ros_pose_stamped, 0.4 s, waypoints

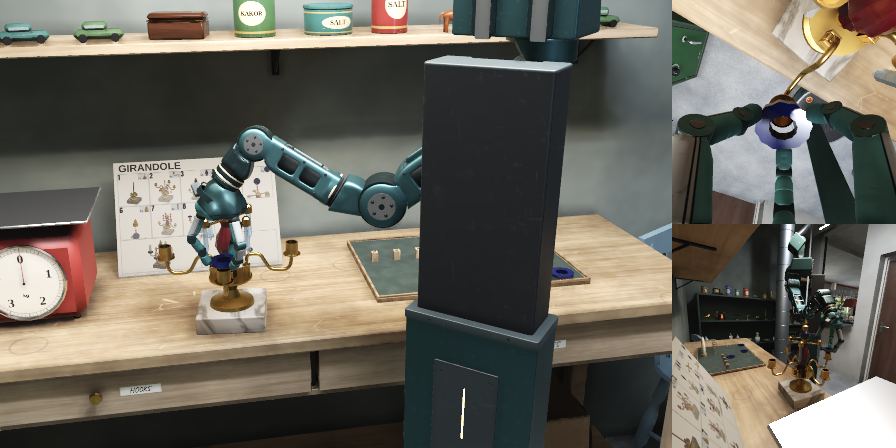R -177 519 205, 1 3 -100, 68 -73 -2, 49, tips 0 -33 153, 28 16 152, -29 17 152. Base. Camera -1200 -399 761, 79 51 -34, 53 -85 -1
pose: {position: {x: -0.1772, y: 0.5194, z: 0.2054}, orientation: {x: -0.930, y: -0.368, z: -0.010, w: 0.013}}
gripper: {position: 0.0495}
thumb: {thumb_x: 0.0000, thumb_y: -0.0328, thumb_z: 0.1526}
index: {index_x: 0.0285, index_y: 0.0164, index_z: 0.1523}
middle: {middle_x: -0.0289, middle_y: 0.0167, middle_z: 0.1521}
base: {forward: 0.0000, left: 0.0000, turn_left: 0.000}

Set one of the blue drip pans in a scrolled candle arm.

pose: {position: {x: -0.1801, y: 0.5185, z: 0.2009}, orientation: {x: -0.928, y: -0.368, z: -0.053, w: 0.022}}
gripper: {position: 0.0350}
thumb: {thumb_x: 0.0000, thumb_y: -0.0183, thumb_z: 0.1478}
index: {index_x: 0.0135, index_y: 0.0054, index_z: 0.1463}
middle: {middle_x: -0.0140, middle_y: 0.0057, middle_z: 0.1461}
